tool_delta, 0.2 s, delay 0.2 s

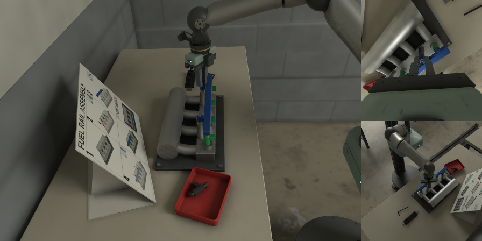R 29 583 925, 0 100 0, 67 0 74, 16. Camera 729, -5 63 77, 100 8 0

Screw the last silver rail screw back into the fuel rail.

R500500500500500478484
